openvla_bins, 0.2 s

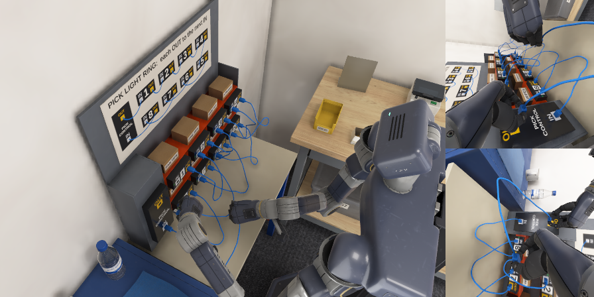R 45 227 1244, -28 -4 96, -92 29 -26, 3, tips 15 33 124, 16 58 126, 7 45 62, -10 43 56, -22 42 51. L -138 220 1148, -59 23 78, -50 65 -57, 3, tips 14 -35 123, 16 -61 124, 7 -45 63, -10 -43 55, -22 -42 50. Base. Camera 1280, 1 -65 -76

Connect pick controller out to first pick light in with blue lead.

111 115 119 128 111 106 0 129 133 125 129 123 125 128 128 128 128 128 128 128 128 128 112 120 128 128 125 124 1 128 128 128 128 128 128 128 128 128 128 128 128 128 128 128 128 128 128
